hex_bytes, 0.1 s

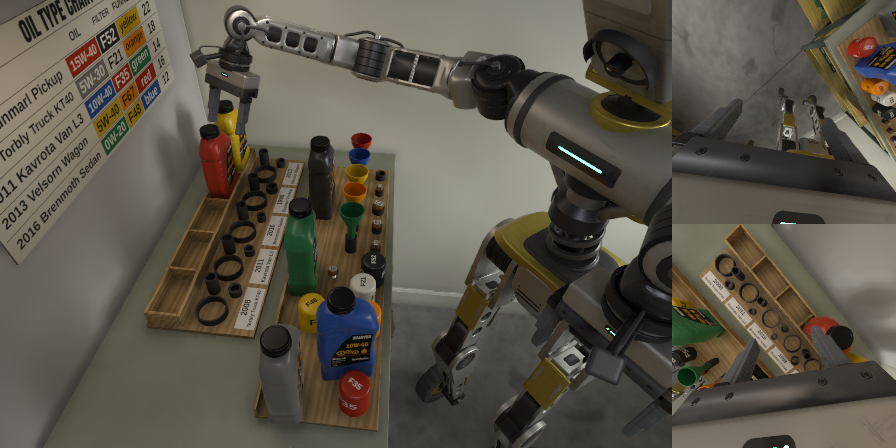R -244 514 860, -25 93 -25, -82 -6 57, 73. L 277 458 232, 0 100 0, -50 0 86, 110. Base. Camera 812, 0 69 72, 100 0 0

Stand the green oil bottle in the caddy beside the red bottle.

8826EB80F8BB7D968D56D800800800800800800000800800800
